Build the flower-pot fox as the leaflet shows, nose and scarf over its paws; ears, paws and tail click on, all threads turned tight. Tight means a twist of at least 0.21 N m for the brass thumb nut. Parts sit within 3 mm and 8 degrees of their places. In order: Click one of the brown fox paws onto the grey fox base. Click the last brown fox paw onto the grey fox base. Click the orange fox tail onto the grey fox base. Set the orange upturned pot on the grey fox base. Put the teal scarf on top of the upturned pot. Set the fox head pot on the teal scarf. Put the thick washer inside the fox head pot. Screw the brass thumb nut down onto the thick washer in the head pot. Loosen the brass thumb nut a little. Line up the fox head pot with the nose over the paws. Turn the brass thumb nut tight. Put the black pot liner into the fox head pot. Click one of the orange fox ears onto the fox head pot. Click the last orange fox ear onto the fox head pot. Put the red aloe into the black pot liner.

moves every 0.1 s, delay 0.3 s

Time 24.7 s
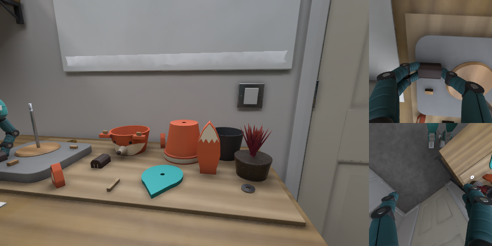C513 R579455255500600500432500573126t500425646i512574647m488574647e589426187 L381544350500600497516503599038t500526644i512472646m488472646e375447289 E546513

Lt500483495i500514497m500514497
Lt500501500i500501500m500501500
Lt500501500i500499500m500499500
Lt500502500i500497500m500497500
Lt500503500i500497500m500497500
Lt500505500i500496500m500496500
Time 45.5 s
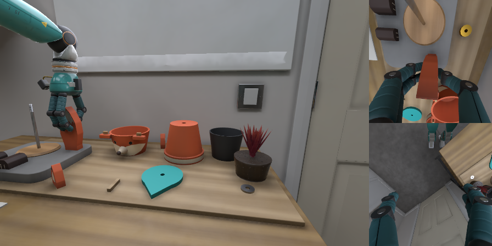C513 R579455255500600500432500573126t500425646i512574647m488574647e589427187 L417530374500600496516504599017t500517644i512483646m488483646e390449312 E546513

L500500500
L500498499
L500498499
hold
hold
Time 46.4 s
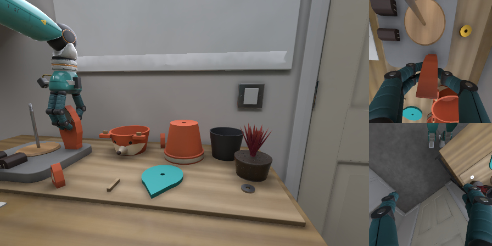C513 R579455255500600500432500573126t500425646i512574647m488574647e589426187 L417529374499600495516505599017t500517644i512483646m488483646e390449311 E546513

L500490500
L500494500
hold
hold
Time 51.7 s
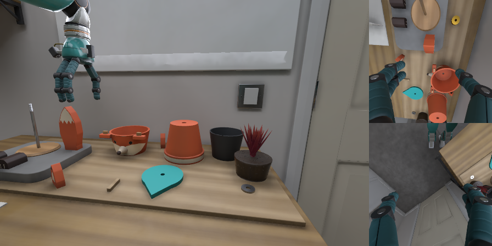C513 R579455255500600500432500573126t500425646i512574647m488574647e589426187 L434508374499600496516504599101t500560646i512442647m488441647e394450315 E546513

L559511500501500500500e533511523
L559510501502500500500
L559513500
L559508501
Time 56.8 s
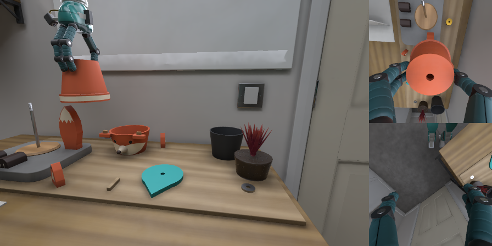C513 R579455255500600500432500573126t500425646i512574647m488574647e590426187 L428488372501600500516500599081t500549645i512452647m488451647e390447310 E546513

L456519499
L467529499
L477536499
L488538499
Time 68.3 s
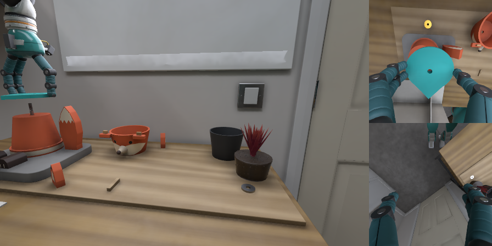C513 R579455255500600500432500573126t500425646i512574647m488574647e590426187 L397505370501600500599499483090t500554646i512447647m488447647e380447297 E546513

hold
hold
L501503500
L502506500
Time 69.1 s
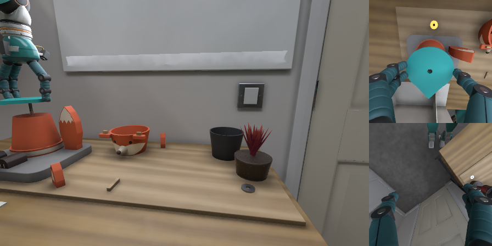C513 R579455255500600500432500573126t500425646i512574647m488574647e589426187 L393509371500600500599500483090t500554646i512447647m488447647e380447298 E546513

L500509500
L500509500
hold
hold
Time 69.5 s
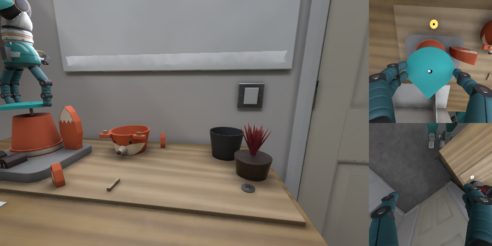C513 R579455255500600500432500573126t500425646i512574647m488574647e589426187 L393512371500600500599500483090t500554646i512447647m488447647e380447298 E546513

L500500500
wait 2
L499501500
L498503500
L499504500
L500504500
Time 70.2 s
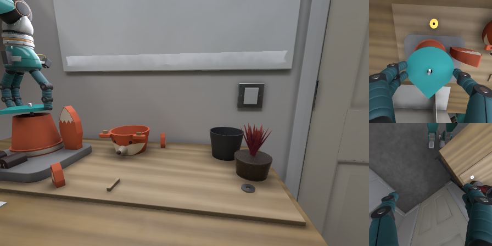C513 R579455255500600500432500573126t500425646i512574647m488574647e589426187 L393514371500600500599500483090t500554646i512447647m488447647e380447298 E546513

L500504500
L500505500
L500505500
L500505500
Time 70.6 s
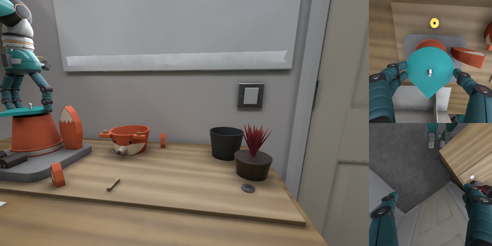C513 R579455255500600500432500573126t500425646i512574647m488574647e589426187 L393516371500600500599500483090t500554646i512447647m488447647e380447299 E546513

hold
hold
hold
Lt500496500i500503500m500503500
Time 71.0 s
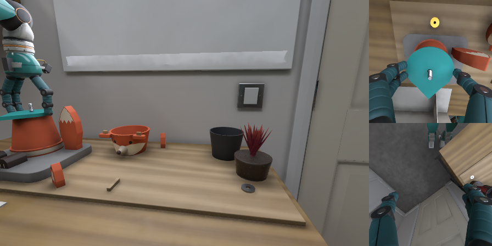C513 R579455255500600500432500573126t500425646i512574647m488574647e589426187 L393518371500600500599500483090t500554646i512447647m488447647e380447299 E546513

Lt500499500i500501500m500500501
Lt500502500i500498500m500498500
Lt500503500i500497500m500497500
Lt500504500i500496500m500496500
Lt500506500i500495500m500495500
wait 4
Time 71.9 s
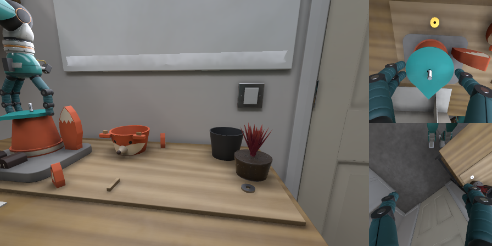C513 R579455255500600500432500573126t500425646i512574647m488574647e589426187 L393518371500600500599500483101t500560646i512442647m488441647e381447299 E546513

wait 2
L500489500t500504500i500495500m500495500
L502478500t500512500i500487500m500487500
L509476502t500510500m500487499
L519481504t500508499i500491499
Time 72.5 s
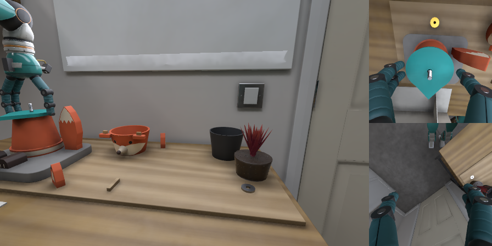C513 R579455255500600500432500573126t500425646i512574647m488574647e589426187 L393518371500600500599500483105t500562646i512440647m488440647e380447299 E546513

L533486508t500504500i500497500
L545490511
L555496513t500501500m500499500
L558501513
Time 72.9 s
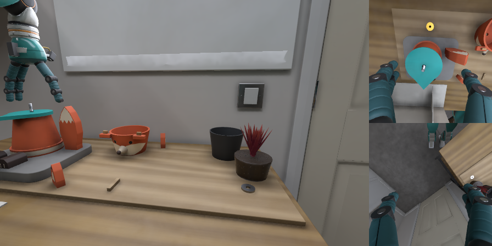C513 R579455255500600500432500573126t500425646i512574647m488574647e589426187 L401508373500600501599500484126t500574646i512426646m488427647e382447301 E546513

L559507513
L558512513
L555520512
L551528511
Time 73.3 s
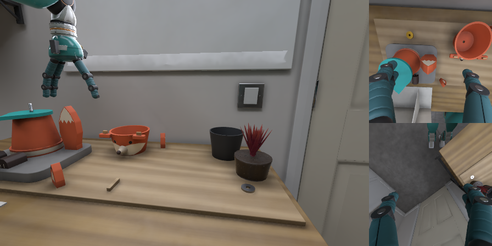C513 R579455255500600500432500573126t500425646i512574647m488574647e589426187 L425507378500600500599500483126t500575646i512426647m488426646e391449312 E546513

L544532510e529510522
L537531508
L528523506
L518517504500501500500
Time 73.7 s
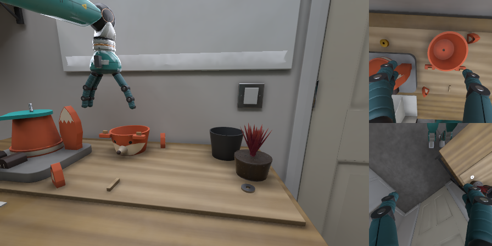C513 R579455255500600500432500573126t500425646i512574647m488574647e589426187 L448519383499600500599501483126t500575646i512426647m488426646e404454323 E546513

L509509502
hold
hold
hold
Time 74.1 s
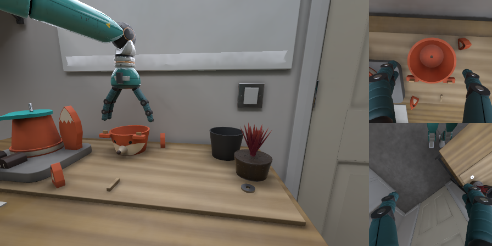C513 R579455255500600500432500573126t500425646i512574647m488574647e589426187 L457526385500600500598500483126t500575646i512426647m488426646e411457328 E546513

hold
L501509501
L501517501500499500500
L500521501
L500520500t500499500m500501500
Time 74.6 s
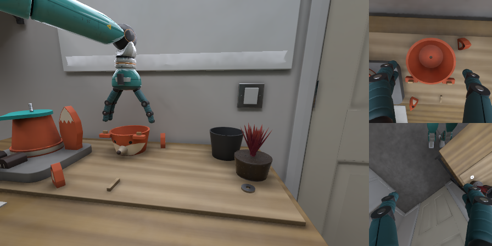C513 R579455255500600500432500573126t500425646i512574647m488574647e589426187 L457526385500600500598500483126t500575646i512426647m488426646e411457328 E546513

L500516500500500499500t500496501i500503501m500504501
L500510500t500498500i500502500m500502500
L500504500t500495501i500504501m500504501
Lt500491503i500507502m500507502
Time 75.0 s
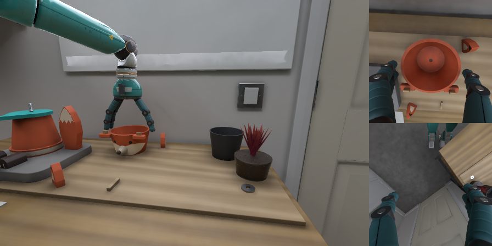C513 R579455255500600500432500573126t500425646i512574647m488574647e589426187 L457534385500600500599500484126t500575646i512426647m488426647e411459329 E546513

Lt500501499i500499499m500499499
Lm500498499
Lt500496501i500502501m500503501
Lt500486504i500510503m500510503
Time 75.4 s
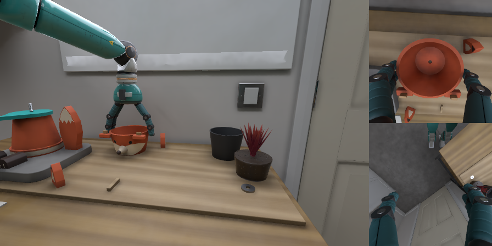C513 R579455255500600500432500573126t500425646i512574647m488574647e589426187 L457537385501600500599499484123t500570647i512430648m488431647e412460329 E546513

L500500500t500480504i500514503m500515503
Li500512503m500513503
hold
Lm500512503
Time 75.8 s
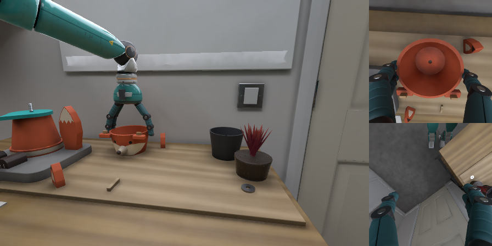C513 R579455255500600500432500573126t500425646i512574647m488574647e589426187 L457537385501600500599499484119t500568646i512432648m488433648e412460329 E546513

Li500511503
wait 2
L499489500
L497477500
L491465498
L482459495
L474454494
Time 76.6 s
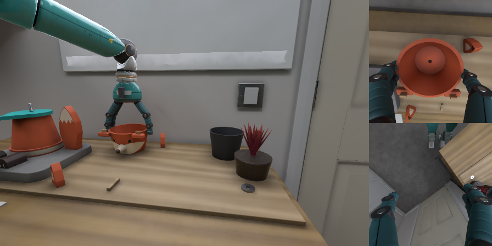C513 R579455255500600500432500573126t500425646i512574647m488574647e589426187 L456534385500600500599500484119t500568646i512432648m488432648e411459329 E546513

L470452493
L468452493
L466453492
L460459491
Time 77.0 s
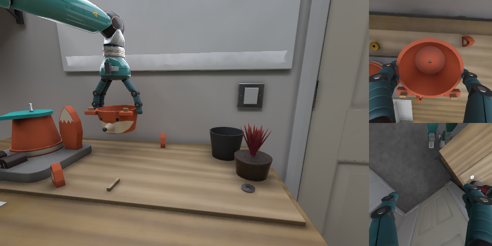C513 R579455255500600500432500573126t500425646i512574647m488574647e589426187 L448516383501600500599499484119t500568646i512432648m488432648e405454324 E546513

L454466490
L449477489
L446487488
L445493487e479500478
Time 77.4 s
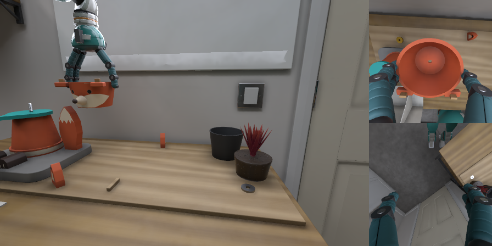C513 R579455255500600500432500573126t500425646i512574647m488574647e589426187 L428496379501600500599499483119t500568646i512432648m488432648e393449314 E546513

L446495487500500501500
L453497489
L462500491
L477503495
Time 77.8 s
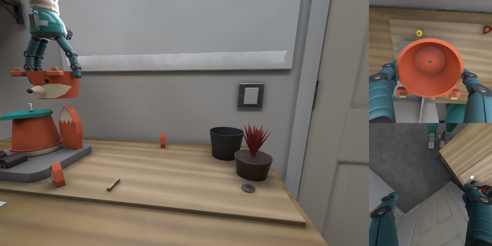C513 R579455255500600500432500573126t500425646i512574647m488574647e589426187 L405492374501600500599499483119t500568646i512432648m488432648e384448304 E546513

L488505497
L495504499
hold
hold
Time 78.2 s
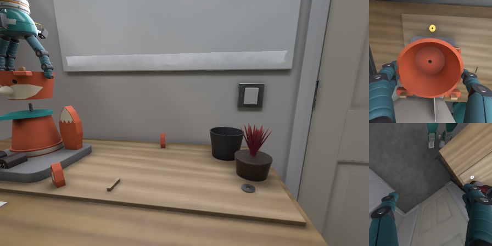C513 R579455255500600500432500573126t500425646i512574647m488574647e590426187 L393494372500600500599500483119t500568646i512432648m488432648e381448299 E546513

hold
L501501499
L502503498
L501504498
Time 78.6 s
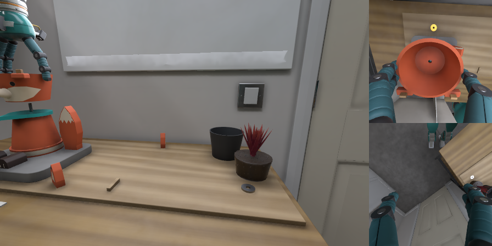C513 R579455255500600500432500573126t500425646i512574647m488574647e589426187 L392495372500600500599500483119t500568646i512432648m488432648e381448299 E546513

L500505499
L500507499
L500508499
L500508500
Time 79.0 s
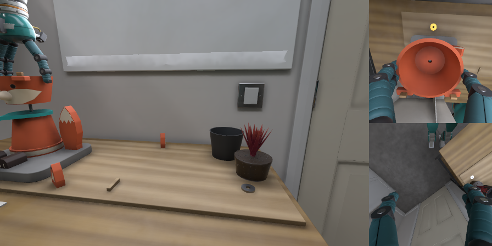C513 R579455255500600500432500573126t500425646i512574647m488574647e589426187 L393496371500600500599500484119t500568646i512432648m488432648e380448298 E546513

L500508500
L501506500
L500504500
L500503500
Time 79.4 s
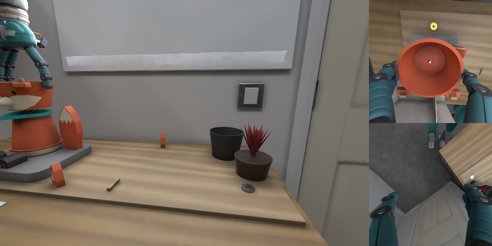C513 R579455255500600500432500573126t500425646i512574647m488574647e589426187 L393501371500600500599500484119t500568646i512432648m488432648e380448298 E546513

L500502499
hold
hold
hold
